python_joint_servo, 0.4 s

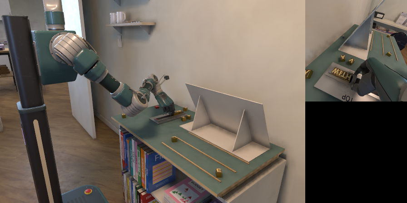R joints 40 15 -50 80 2 -105 136, 613 -112 100, 38 10 -92, -1 -99 -12, 11, tips 15 28 124, 15 64 126, 7 45 63, -10 42 56, -22 41 51. Torso joints 653. Base. Camera -161 -1015 569, 55 77 -32, 81 -58 -1
arm.servo_j([0.704, 0.259, -0.867, 1.405, 0.037, -1.831, 2.365])
arm.gripper.move(0.011)
arm.move_thumb(0.015, 0.028, 0.124)
arm.move_index(0.015, 0.064, 0.126)
arm.move_middle(0.007, 0.045, 0.063)
arm.move_ring(-0.010, 0.042, 0.056)
arm.move_little(-0.022, 0.041, 0.051)
torso.move(0.653)
base.move(0.000, 0.000, 0.000)

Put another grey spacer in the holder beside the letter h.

arm.servo_j([0.708, 0.245, -0.894, 1.359, 0.000, -1.816, 2.368])
arm.gripper.move(0.000)
arm.move_thumb(0.016, 0.039, 0.122)
arm.move_index(0.017, 0.052, 0.123)
arm.move_ring(-0.011, 0.043, 0.056)
arm.move_little(-0.021, 0.041, 0.051)
